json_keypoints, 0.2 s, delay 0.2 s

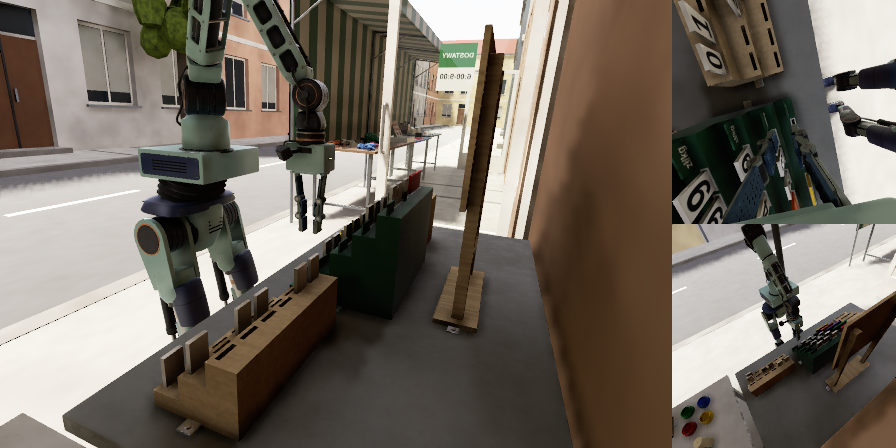R 415 -124 172, 1 1 -100, -100 4 -1, 24. Base. Camera 763 -888 422, -33 90 -29, 93 36 4
{"arm": {"points": [413.4, -124.7, 291.8, 437.2, -124.6, 172.1, 393.1, -122.9, 171.5]}, "base": [0.0, 0.0, 0.000]}

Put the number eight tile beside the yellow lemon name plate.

{"arm": {"points": [416.7, -230.5, 289.1, 440.6, -231.2, 169.5, 396.5, -229.5, 168.8]}, "base": [-0.1, 0.0, 0.000]}
